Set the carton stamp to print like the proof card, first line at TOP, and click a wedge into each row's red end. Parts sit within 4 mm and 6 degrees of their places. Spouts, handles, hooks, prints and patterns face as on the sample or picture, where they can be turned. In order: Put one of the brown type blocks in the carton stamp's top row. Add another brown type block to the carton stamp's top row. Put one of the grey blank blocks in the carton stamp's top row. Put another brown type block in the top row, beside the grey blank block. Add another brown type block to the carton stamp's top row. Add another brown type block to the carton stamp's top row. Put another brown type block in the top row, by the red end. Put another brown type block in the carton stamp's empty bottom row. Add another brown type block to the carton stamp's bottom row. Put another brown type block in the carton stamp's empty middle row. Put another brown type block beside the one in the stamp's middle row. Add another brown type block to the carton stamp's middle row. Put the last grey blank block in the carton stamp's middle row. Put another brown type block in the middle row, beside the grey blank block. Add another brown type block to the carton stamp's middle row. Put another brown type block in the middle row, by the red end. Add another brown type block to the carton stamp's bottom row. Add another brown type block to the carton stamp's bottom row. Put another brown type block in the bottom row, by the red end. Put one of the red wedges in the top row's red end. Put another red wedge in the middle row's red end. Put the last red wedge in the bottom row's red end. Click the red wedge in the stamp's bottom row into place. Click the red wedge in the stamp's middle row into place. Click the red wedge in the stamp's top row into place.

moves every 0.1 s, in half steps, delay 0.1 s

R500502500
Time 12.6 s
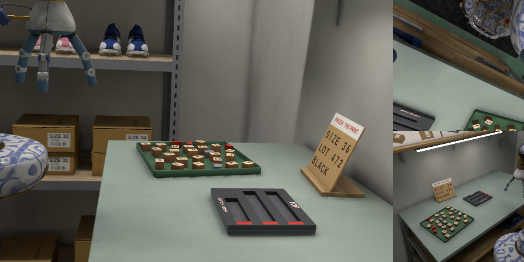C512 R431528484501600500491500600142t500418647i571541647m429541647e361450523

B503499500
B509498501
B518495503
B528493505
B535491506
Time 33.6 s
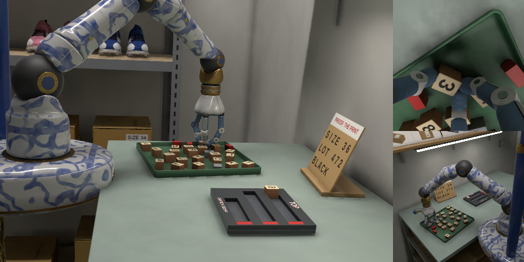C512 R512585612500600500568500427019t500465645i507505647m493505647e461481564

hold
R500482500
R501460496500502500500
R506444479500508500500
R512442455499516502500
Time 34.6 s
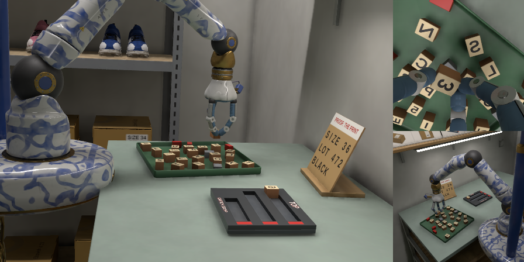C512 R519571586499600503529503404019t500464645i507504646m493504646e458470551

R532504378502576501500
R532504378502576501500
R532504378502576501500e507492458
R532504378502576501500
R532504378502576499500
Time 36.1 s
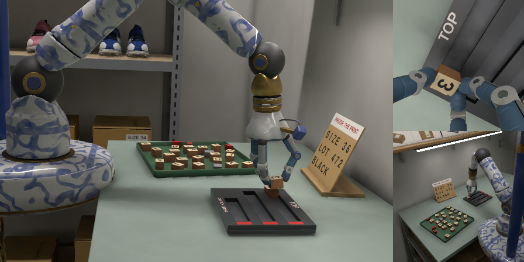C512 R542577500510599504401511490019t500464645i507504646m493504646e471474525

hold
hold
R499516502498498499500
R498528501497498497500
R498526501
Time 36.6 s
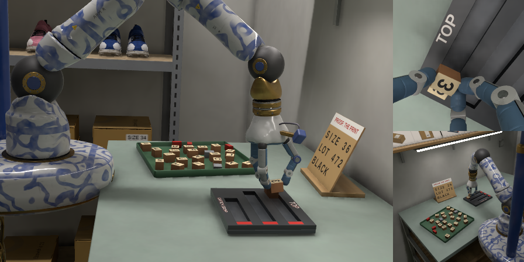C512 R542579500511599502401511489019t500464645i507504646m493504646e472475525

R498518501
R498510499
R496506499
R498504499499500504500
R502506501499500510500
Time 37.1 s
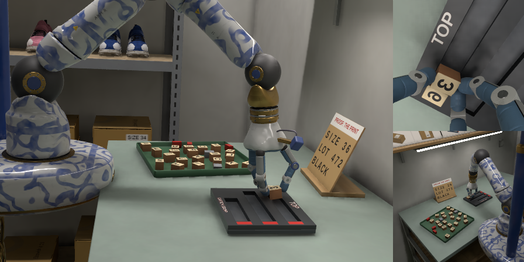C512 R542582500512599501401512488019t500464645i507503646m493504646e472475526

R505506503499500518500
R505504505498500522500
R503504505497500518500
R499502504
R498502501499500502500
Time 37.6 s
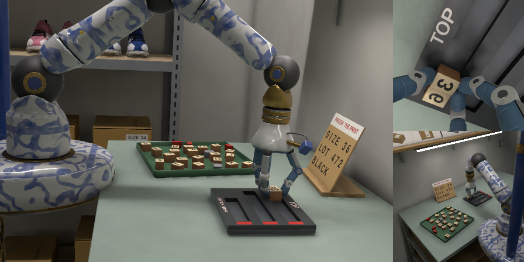C512 R542583501497600500401497488019t500463645i507503646m493503646e478482527

hold
R498502499
hold
Rt500493500i499502500m500501500
Rt500488500i499503501m501502501
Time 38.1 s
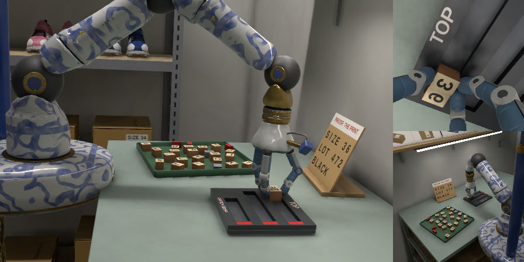C512 R542583501496600500401496488019t500463645i507503646m493503646e478482528

Rt500484499m501503501
Rt500492500i499501500m501501500
Rt500501501i499499500
Rt500506501
Rt500505501i500499499m500499499
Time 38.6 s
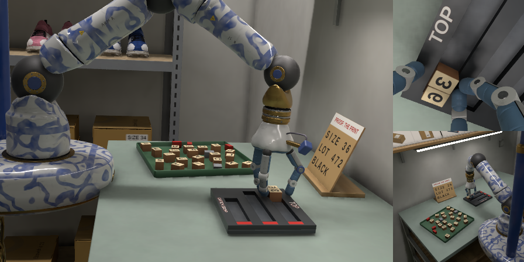C512 R542583501496600500401496488027t500452646i507505647m493505647e478482528

hold
hold
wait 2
R498498501
R497484505500496500500
R496468515500490500500
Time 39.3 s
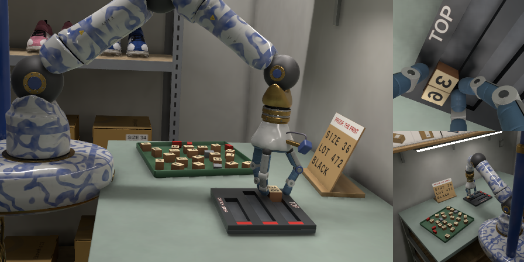C512 R542581501496600500401496487026t500455646i508504646m493504646e477481528

R491466533500478500500
R487470550500464500500
R484480560500450500500
R483490566500438500500
R483498566502432501500
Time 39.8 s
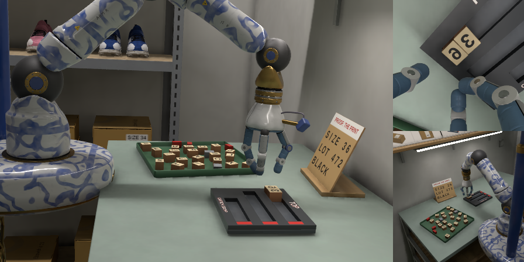C512 R538574513497600498410497456026t500455646i508504646m493504646e472475531

R483500566502428501500
R483502566502424501500
R483502566502424501500
R485504566502424501500
R483504566502426501500
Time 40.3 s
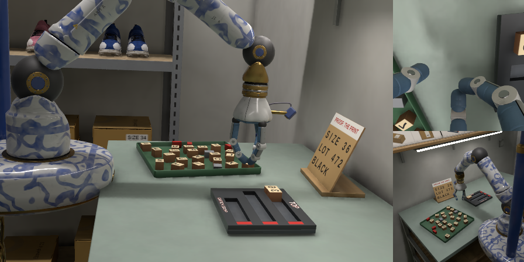C512 R534574531499600497460497409026t500455646i508504646m493504646e466470535

R483502566502426499500
R483502566502426499500
R483504566502424501500
R483504564502426501500
R483502566502424501500e496498499
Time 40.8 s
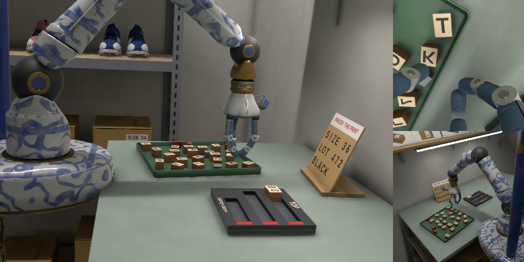C512 R529574549501600498530498405026t500455646i508504646m493504646e462468537

R483502566501426502500
R483502564501426502500
R483504566502426501500
R482504568502424501500
R483504566501426502500
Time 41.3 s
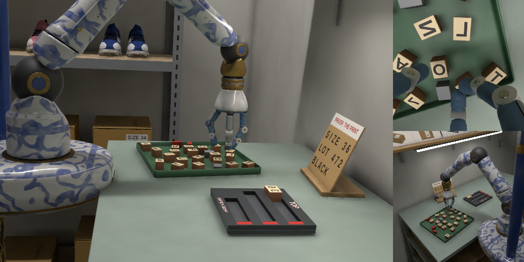C512 R524574567501600499585499447026t500455646i508504646m493504646e462469538

R483504564501434502500
R483506566502442501500
R483510566502456501500
R484514562502470501500
R489520549500482500500
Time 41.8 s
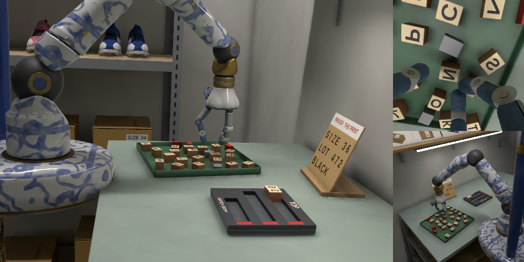C512 R519576585500600500600500499026t500455646i508504646m493504646e464472543

R491524533500492500500
R496516515
hold
hold
R500502500
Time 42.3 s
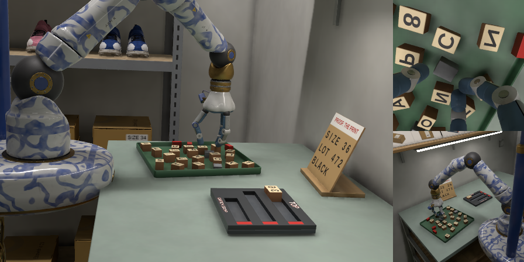C512 R518579591500600500600500505026t500455646i508504646m493504646e465474547

Rt500502500
hold
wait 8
R500516500
R500530500500502500500
R502532501
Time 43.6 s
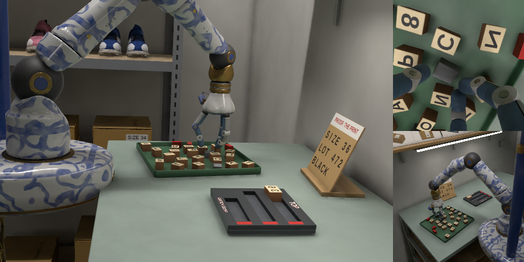C512 R518581591500600500600500504025t500457646i508504646m493504646e466475547

R500528500
R500518500
hold
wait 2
Rt500508500
hold
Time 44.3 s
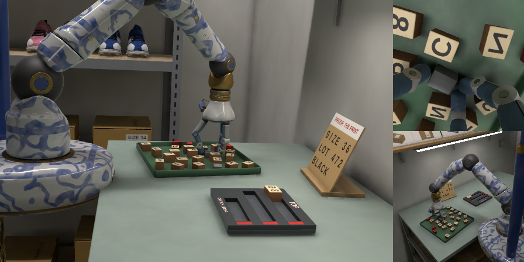C512 R518586592500600500600500503025t500457646i508504646m493504646e467477549

hold
hold
Rt500504500i499499500m501499500
Rt500506500i498498500m502498501
Rt500507500i497497501m502497501
Rt500508499i497496500m503496500
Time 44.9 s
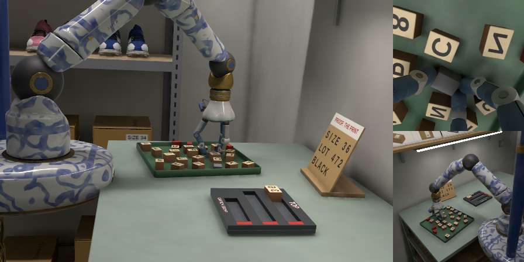C512 R518586592500600500600500503020t500464647i507505647m493505647e467477549

Rt500508498m503496498
Rt500508497i497495496m503495496
hold
hold
R501482498
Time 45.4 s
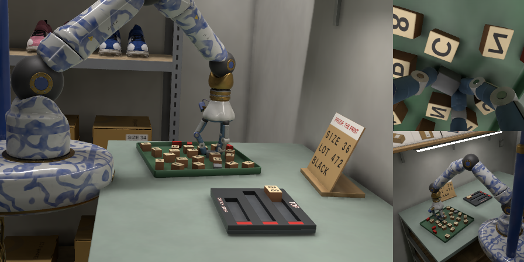C512 R518586592500600500600500503019t500465647i507505647m493505647e467477549

R501460496
R504444485
R511440466
R523454429499500498500
R533472399499498496500
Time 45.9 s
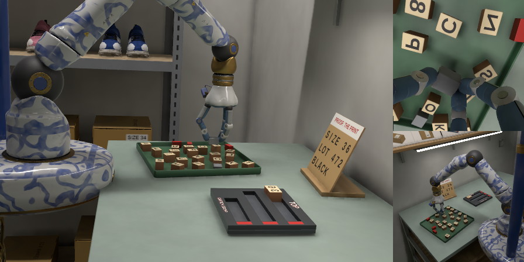C512 R520573586501600500600499504019t500465647i507505647m493505647e464472544

R539488384497496495500
R540500380498496493500
R537504382498496493500
R538504380498498493500
R540504378498498493500
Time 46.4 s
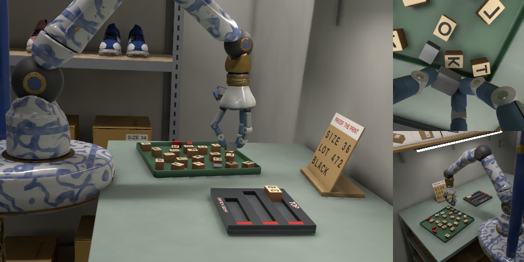C512 R532571551507600499600493507019t500465647i507505647m493505647e462467528

R540504378496496493500
R540504380496496493500e510504447
R538504380498496493500
R538506380498496493500
R539506382498498493500
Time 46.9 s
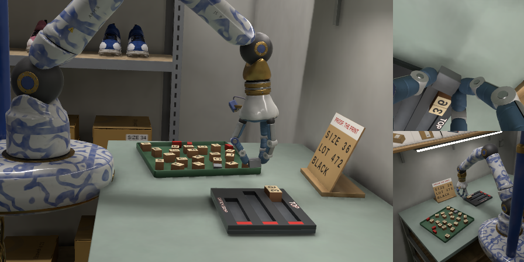C512 R543572518513599497599487511019t500465647i507505647m493505647e465468514

R537510390498498493500
R532514401
R521520429499498498500
R513524460
R506518483499500498500
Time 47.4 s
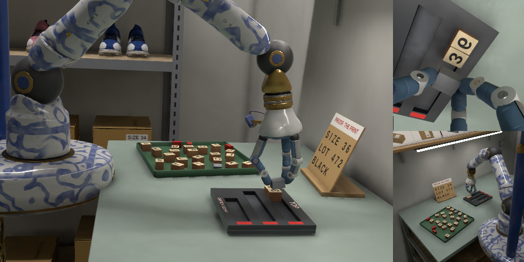C512 R550575496516599496598484513019t500465647i507505647m493505647e469474504

R502508494
hold
hold
R499516502508498502500
R500528500514496504500
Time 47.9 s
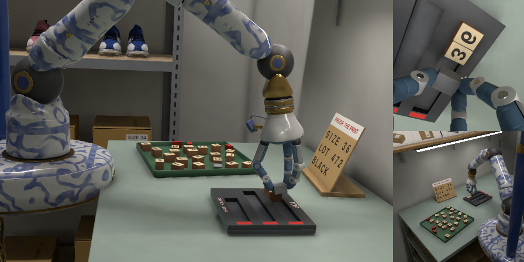C512 R551577495517598496598484513019t500465647i507505647m493505647e470475503

R502526499510498503500
R499518502
R496510501
R496506499
R498506499501500504500
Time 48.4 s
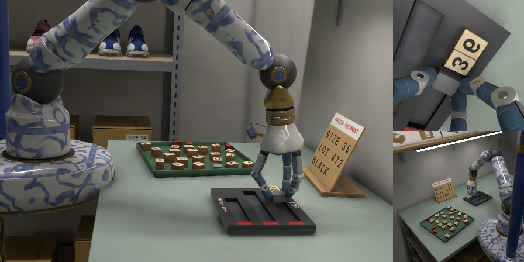C512 R550581495515599502598484513019t500465647i507505647m493505647e472478500

R502508501499500510500
R505510503497498518500
R504510507496498522500
R504508509498500514500
R502504509
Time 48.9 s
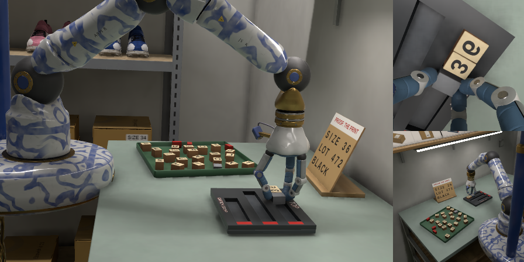C512 R551583496502600501599498514019t500465646i507505647m493505647e477483501

R500502506499500502500
R503502505499500504500
hold
hold
hold
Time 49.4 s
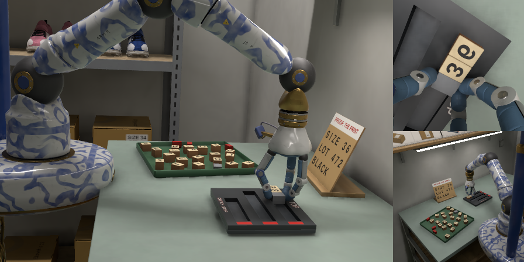C512 R551583497500600501599500514019t500465646i507505647m493504647e479485502

hold
Rt500491500i500499500m500499500
Rt500485500m501499500
Rt500480499i500498500
Rt500490500i500499500
Rt500502500
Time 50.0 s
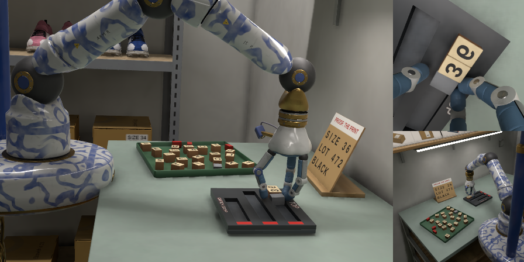C512 R551583497500600501599500514027t500452646i507504647m493504647e479485502

Rt500509500i499500499m500500499
Rt500508500
Rt500505500
hold
Rm501500500
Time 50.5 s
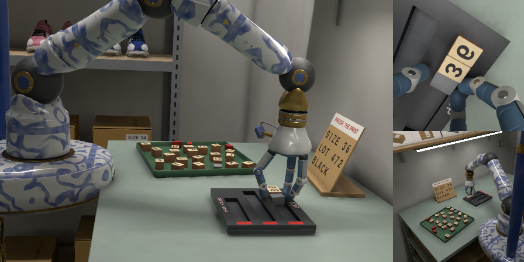C512 R551583497500600501599500514024t500456646i507504646m492504646e479485502

hold
hold
R502500501
R504496501
R502482507500504500500
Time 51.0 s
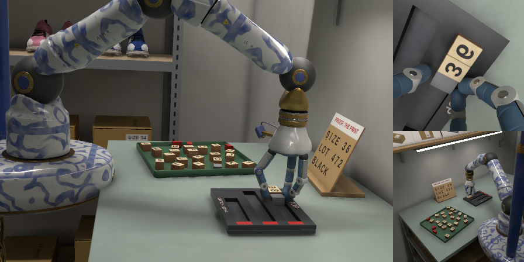C512 R551583497500600501599500514024t500457646i507504646m492504647e479485502

R494466515500508500500
R465460540500516500500
R435466566500526500500
R420478585500536500500
R416492594499542502500
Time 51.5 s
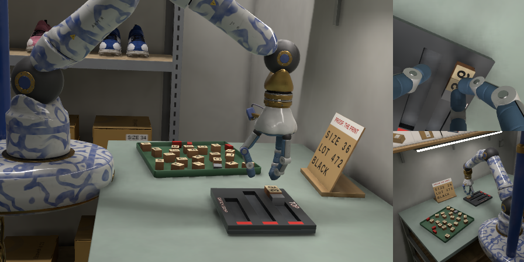C512 R542574508501600500600499498024t500457646i507504646m492504647e472476507

R415500598499544502500
R414504600499544502500
R415504598501544502500
R415504596501544502500
R417502596499544502500
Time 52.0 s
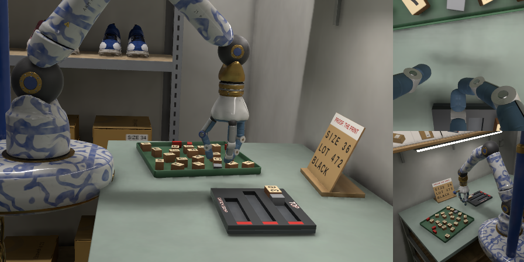C512 R517574537500600500589500454024t500457646i507504646m492504647e455461524

R415502598499544502500
R415504598500544500500
R417504596500544500500
R417504598499544502500
R417504596501544502500
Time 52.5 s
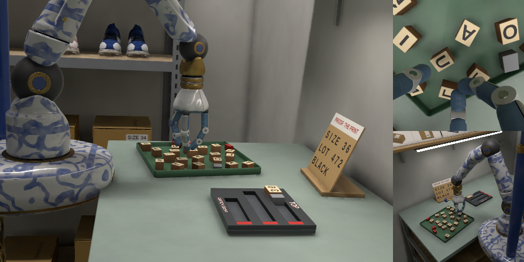C512 R496575561501600499566499425024t500457646i507504646m492504647e444457533

R421508589502536501500
R430512579500526500500
R449520559499516502500
R470522536501508502500
R488516515
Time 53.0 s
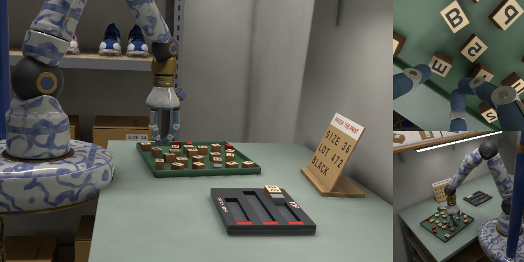C512 R478578581500600499545499411024t500457646i507504646m492504647e438457542

hold
hold
hold
hold
R502516501
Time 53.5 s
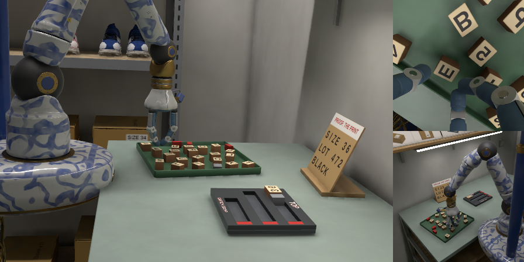C512 R477579583500600500544500410024t500457646i507504646m492504647e438457543

R502528501
R502532501500502500500
R500528500
R498518499
hold
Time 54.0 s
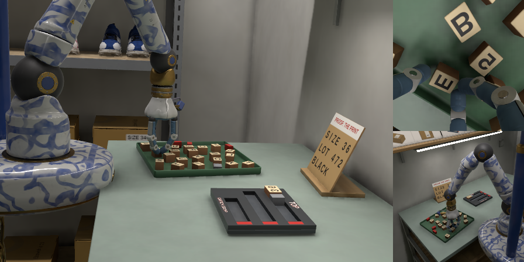C512 R477585583500600500543500410024t500457646i507504646m492504647e442459546

hold
hold
Rt500507500
hold
hold
Rt500504500
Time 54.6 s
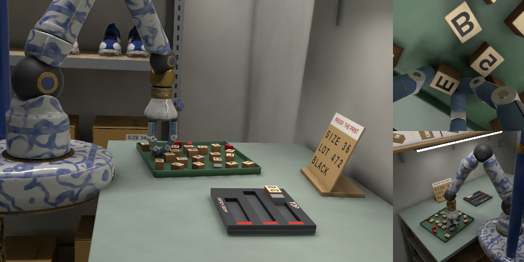C512 R477585583500600500543500410021t500462647i507504646m492504647e442460547

Rt500505500
Rt500507499i500499500
Rt500508499m502498499
Rt500508498i499497500m502497499
Rm502496499
Ri498495499m502494498
hold
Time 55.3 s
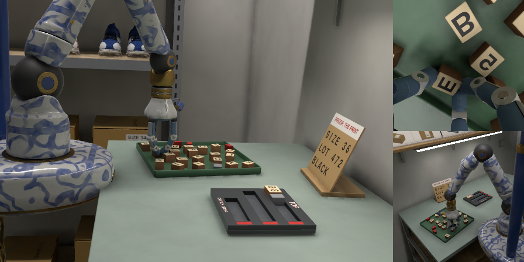C512 R477585583500600500544500410019t500465647i507505647m493505647e442460547

hold
R500484500
R503462497
R515444483501496498500
R530440464498492499500
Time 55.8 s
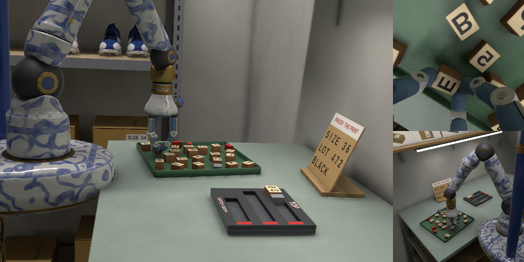C512 R477581582500600500544500410019t500465647i507505647m493505647e440458544

R550456436496482499500
R568478412496472499500
R577492402496464499500
R578500400495458497500
R578504400495456495500
